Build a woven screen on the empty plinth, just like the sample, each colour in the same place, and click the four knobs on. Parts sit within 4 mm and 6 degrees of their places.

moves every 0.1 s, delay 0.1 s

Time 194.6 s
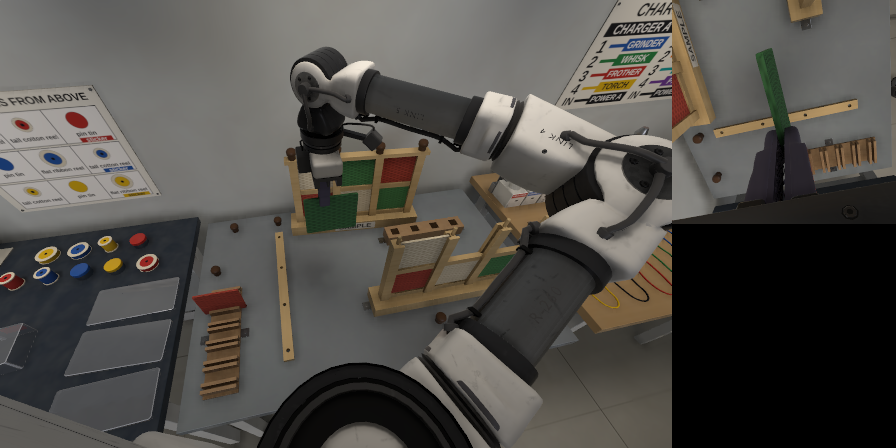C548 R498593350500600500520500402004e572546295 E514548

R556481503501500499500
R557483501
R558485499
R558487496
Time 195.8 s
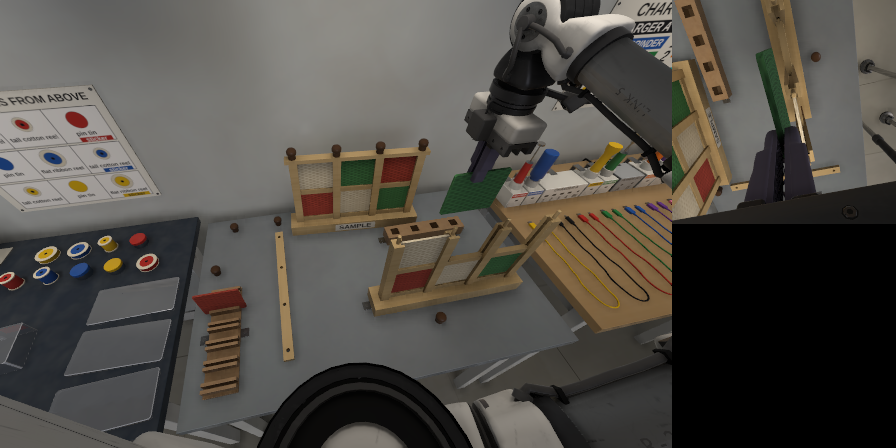C548 R566578347500600500520500402004e587548262 E514548

R517517498
R507516499
hold
R500502500
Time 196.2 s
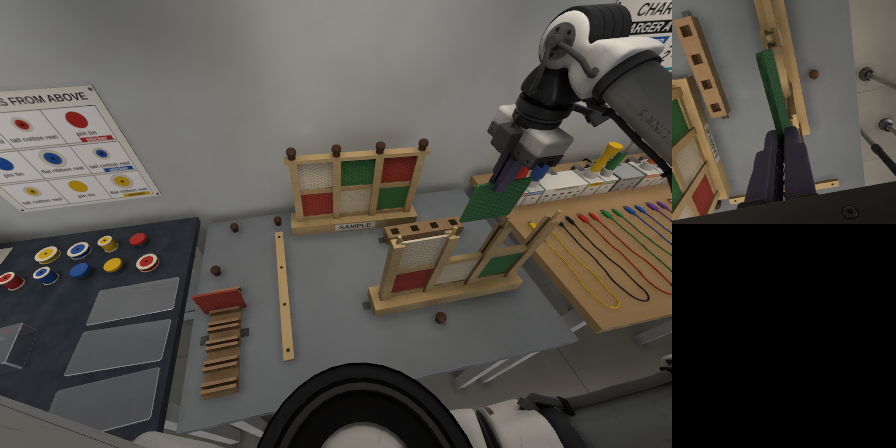C548 R572584346500600500520500402004e588551260 E514548

hold
hold
R502508501e499495498
R504516502499500500500e498492496
R504522501e500498496
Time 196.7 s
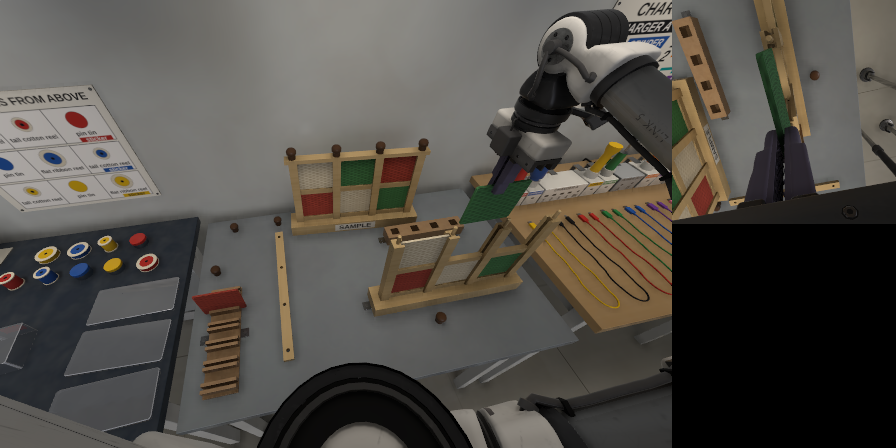C548 R573586346500600500520500402004e588550259 E514548

R502524500e502505497
R500525500e504511497
R500525500
R499532500
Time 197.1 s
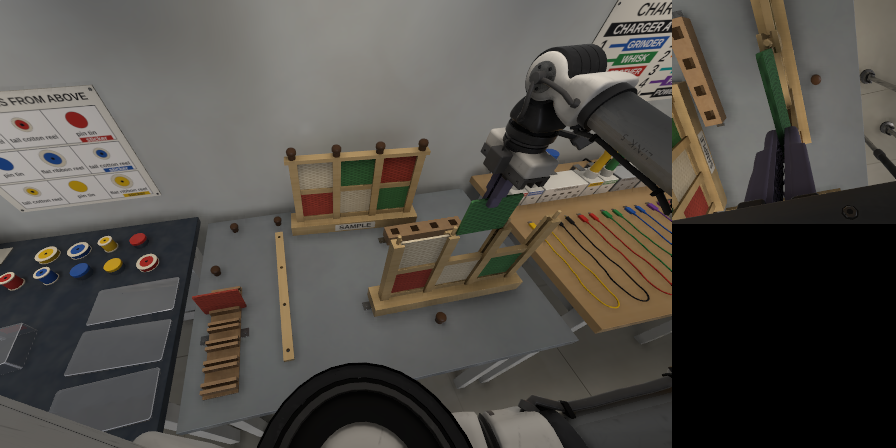C548 R574596346500600499520499402004e589553258 E514548

R500539500
R500543500
R500539500
R500530500
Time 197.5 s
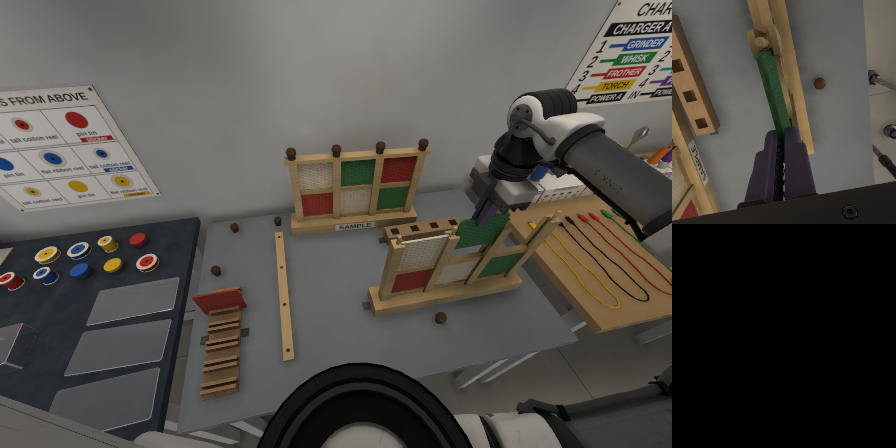C548 R574611346500600499520499402004e591561258 E514548

R500520500
R500510500
hold
hold
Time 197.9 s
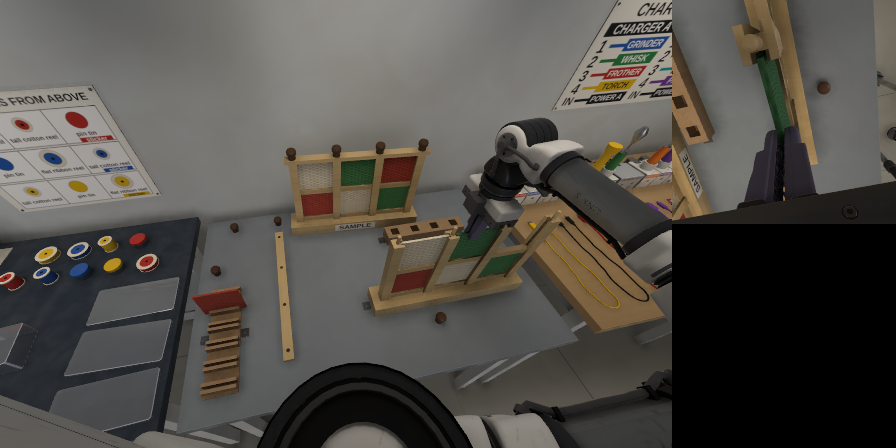C548 R574618346500600500520500402004e591563258 E514548

R500502500
hold
R500502500500500500524
hold
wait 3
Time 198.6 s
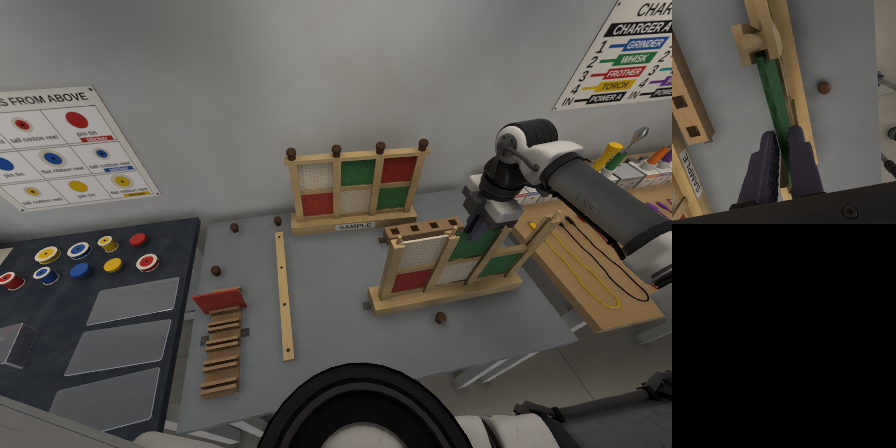C548 R574618346500600500520500402025e591563257 E514548

hold
R500494500
R500484500
R500470500
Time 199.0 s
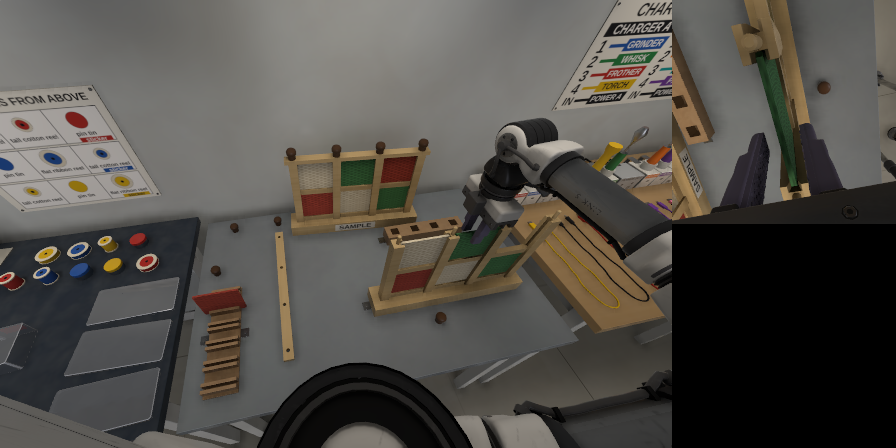C548 R574616346500600500520500402028e591562257 E514548

R499458500
R493458499
R481468498
R466482497
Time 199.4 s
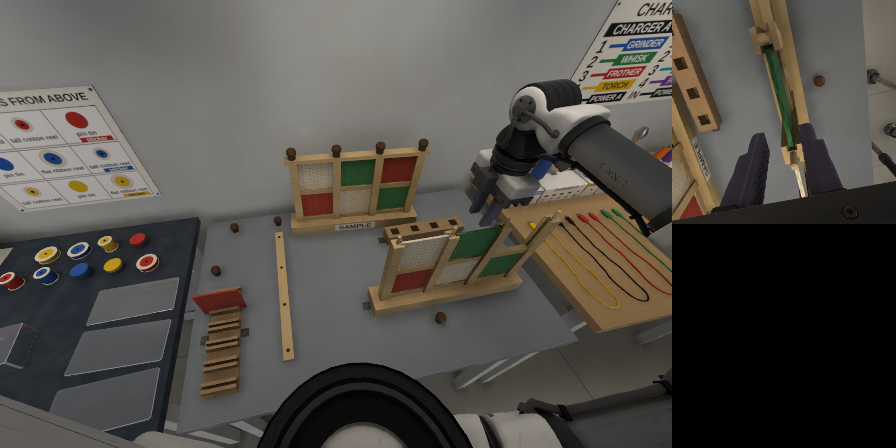C548 R570601346500600500520500402028e590555258 E514548

R452491496
R443498495
R440499494
R439500494
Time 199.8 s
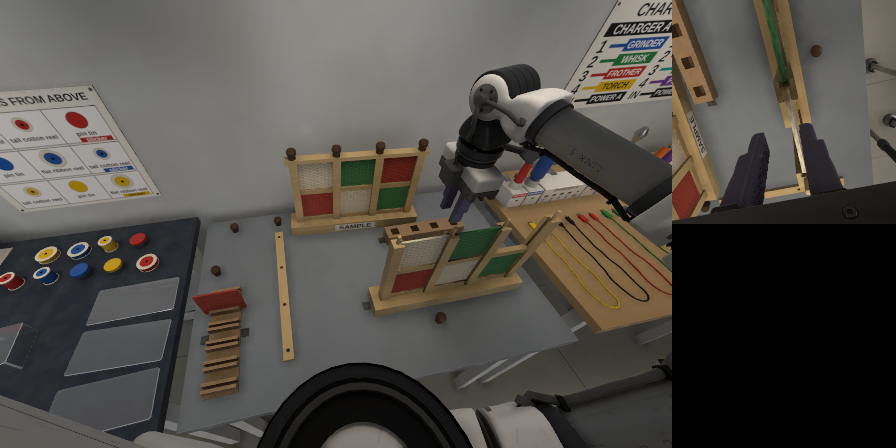C548 R550599344501600500520500402028e588551262 E514548

R439500494
R439501494500500501500
R439502494
R439505494
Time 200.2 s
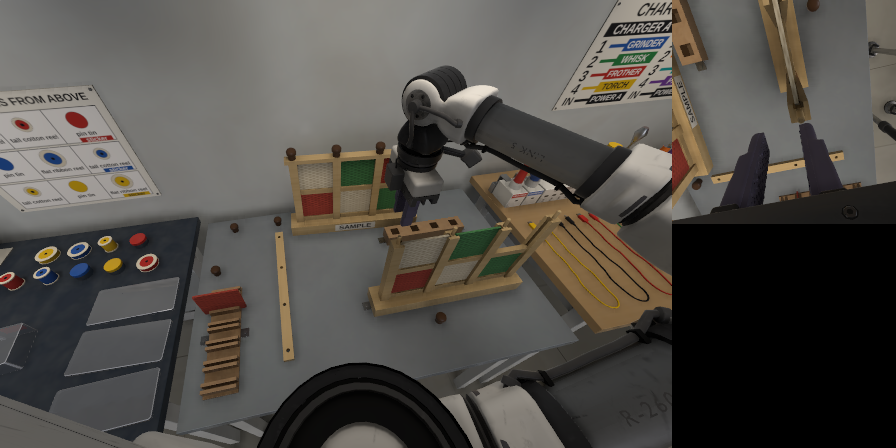C548 R525599341500600500520500402028e584547272 E514548

R440507494e486504539
R440510494e485508542
R441513494
R441516494
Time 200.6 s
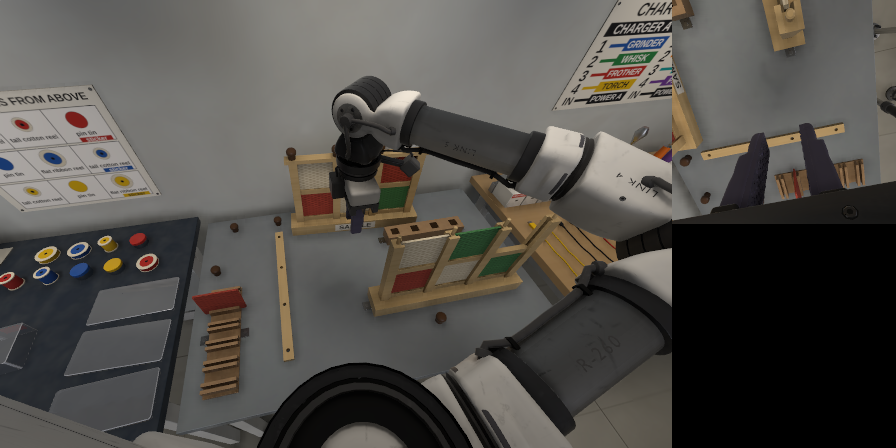C548 R501603339500600500520500402028e577547289 E514548

R442519494
R443521494
R444523494e467518546
R445526494e465524546
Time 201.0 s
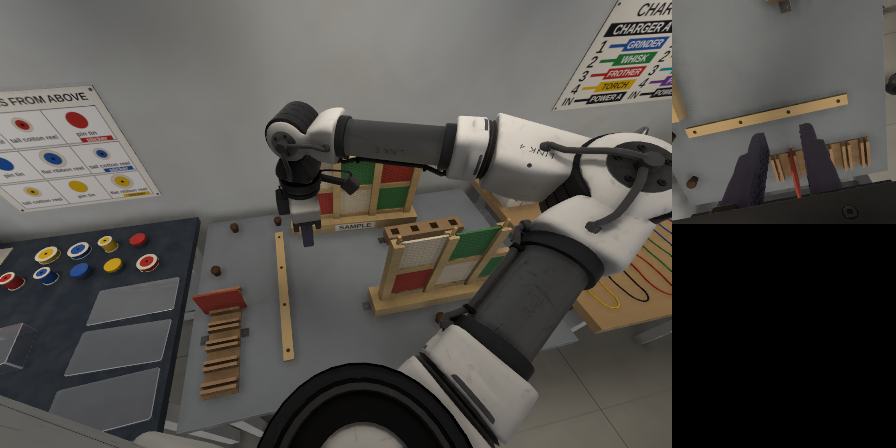C548 R479611337501600500520500402028e564548306 E514548

R446529495
R448531495
R448532494
R449532495
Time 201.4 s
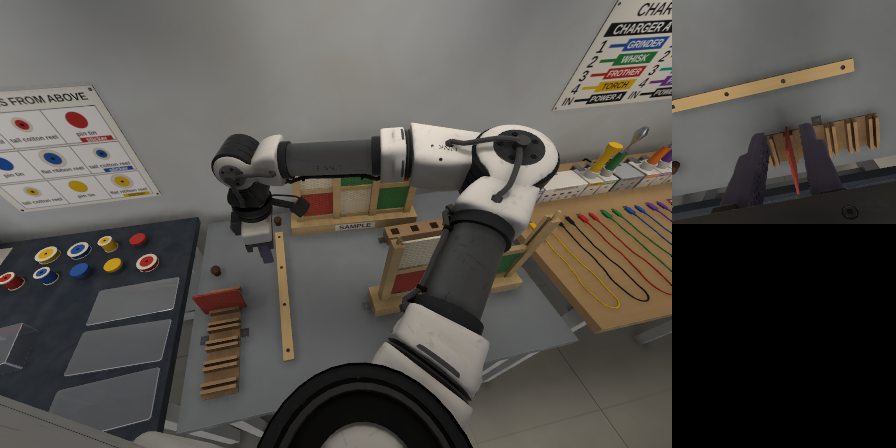C548 R458623334501600500520500402028e547554322 E514548

R449532495
R449533495
R449533494
R450532495
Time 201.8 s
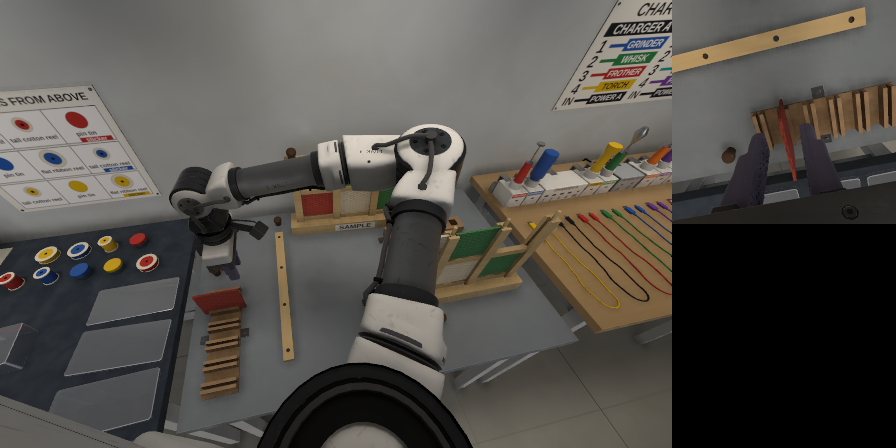C548 R437636332501600500520500402028e526561332 E514548

R452530495
R459526496
R470520497
R482512499
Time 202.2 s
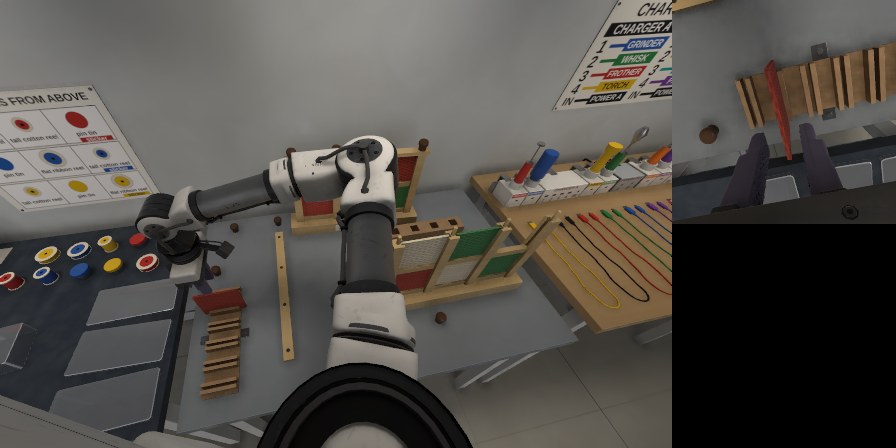C548 R421647331501600500520500402028e509568336 E514548

R492505499
hold
hold
hold
